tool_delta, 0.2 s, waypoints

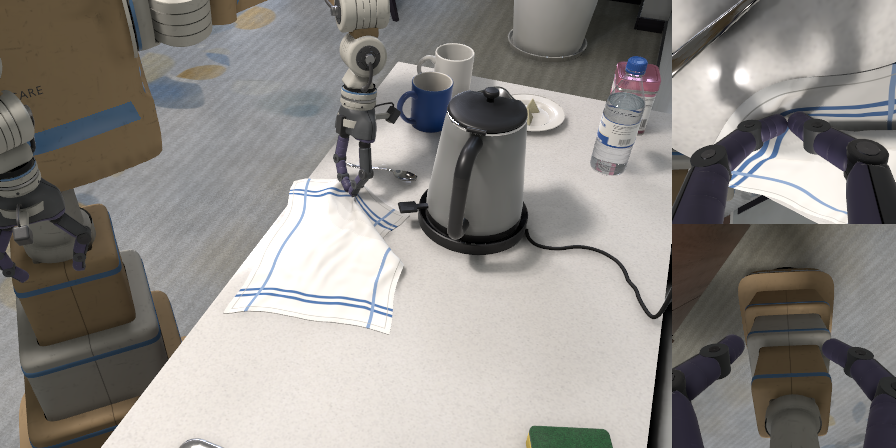R -410 684 704, -1 100 0, -96 -1 -28, 59, tips 0 -38 146, 0 37 147. L 13 765 987, -9 97 -24, 55 -15 -82, 0, tips 0 11 146, 0 -5 145. Camera 1690, -1 65 76, 100 2 0

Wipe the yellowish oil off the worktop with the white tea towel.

R499501499500500500501t500500500i500500500 L495485503502500500518t500499499i500480506
